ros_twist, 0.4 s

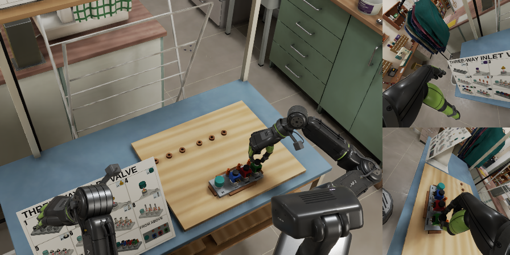R 257 -447 112, 2 2 -100, 85 52 2, 9, tips 15 29 125, 16 62 125, 6 44 68, -10 42 60, -21 40 54. L 566 163 371, 0 0 -100, -100 0 0, 96, tips 15 12 123, 21 -106 124, 4 -106 125, -13 -107 122, -28 -104 102. Base. Camera 112 527 1287, 26 -63 -73, -91 -42 3

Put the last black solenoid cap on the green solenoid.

right_twist: {linear: {x: 0.003, y: -0.001, z: -0.018}, angular: {x: -0.04, y: -0.03, z: 0.00}}
right_gripper: {position: 0.000}
right_thumb: {thumb_x: 0.000, thumb_y: 0.000, thumb_z: 0.000}
right_index: {index_x: 0.000, index_y: 0.000, index_z: 0.000}
right_middle: {middle_x: 0.000, middle_y: 0.000, middle_z: 0.000}
right_ring: {ring_x: 0.000, ring_y: 0.000, ring_z: 0.000}
right_little: {little_x: 0.000, little_y: 0.000, little_z: 0.000}
left_twist: {linear: {x: 0.000, y: 0.000, z: 0.000}, angular: {x: 0.00, y: 0.00, z: 0.00}}
left_gripper: {position: 0.096}
left_thumb: {thumb_x: 0.000, thumb_y: 0.000, thumb_z: 0.000}
left_index: {index_x: 0.000, index_y: 0.000, index_z: 0.000}
left_middle: {middle_x: 0.000, middle_y: 0.000, middle_z: 0.000}
left_ring: {ring_x: 0.000, ring_y: 0.000, ring_z: 0.000}
left_little: {little_x: 0.000, little_y: 0.000, little_z: 0.000}
cmd_vel: {linear: {x: 0.000, y: 0.000}, angular: {z: 0.000}}
